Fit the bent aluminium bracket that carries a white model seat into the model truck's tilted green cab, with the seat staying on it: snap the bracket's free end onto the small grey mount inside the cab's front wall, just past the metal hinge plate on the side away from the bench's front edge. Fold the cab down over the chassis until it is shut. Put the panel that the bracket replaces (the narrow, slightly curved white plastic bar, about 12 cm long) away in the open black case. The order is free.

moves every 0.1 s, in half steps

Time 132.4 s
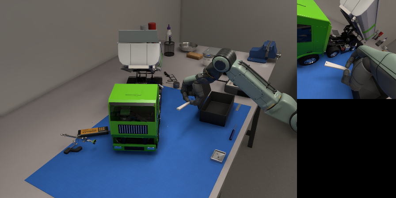C530 R544646494490599492452502588000t522542628i525566631m508554576r486551568e633629439

R595508486494514496500
R588510503494514496500
R581512523494514496500
R576514543496514496500
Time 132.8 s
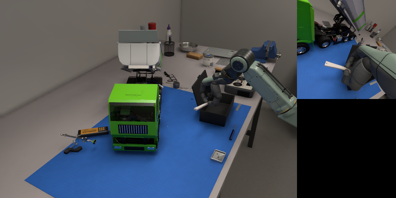C530 R563648496491599490462506592000t522542628i525566631m508554576r486551568e645635436

R569516558496514494500
R558516568496512496500
R552520571496512496500
R542522565498510496500
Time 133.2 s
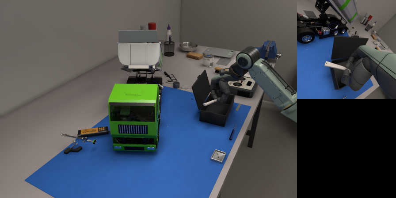C530 R576652510492599487471510595000t522542628i525566631m508554576r486551568e649636440

R531522558498506498500
R521524551500504500500
R513526545502504500500
R510522535
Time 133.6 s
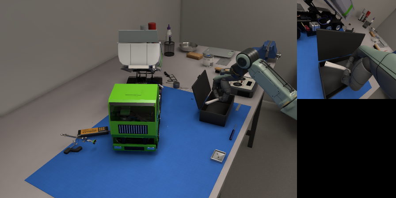C530 R580658521493599487474511596000t522542628i525566631m508554576r486551568e651635444

R507514522
R503508510500500500500
R500502502
hold
hold
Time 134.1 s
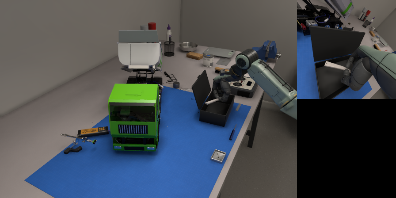C530 R581659524492599487474511596000t522542628i525566631m508554576r486551568e651635446

R500510500
R500522500
R500534500
R498542500500500502500
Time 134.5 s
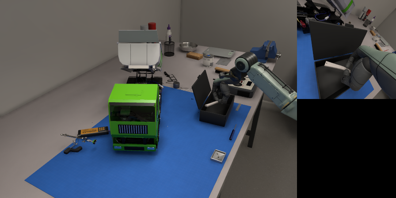C530 R581664524493599487474511596000t522542628i525566631m508554576r486551568e652635445

R498544500
R500542500500500502500
R500536500
R500530500
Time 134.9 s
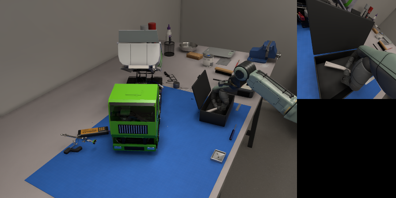C530 R580673524492599486474511596000t522542628i525566631m508554576r486551568e654636443

R500526500
R500520500
R500510500
R500502500
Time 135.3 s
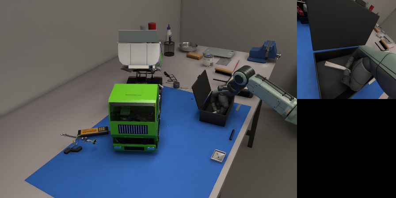C530 R580678524491599486474511596000t522542628i525566631m508554576r486551568e655637442

hold
hold
R500502500
R500504500
R500504500
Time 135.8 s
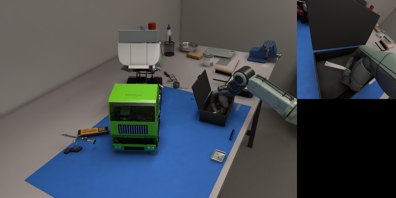C530 R580678524491599486474511596000t522542628i525566631m508554576r486551568e655637442

R500506500
R500506498
R500506498
hold
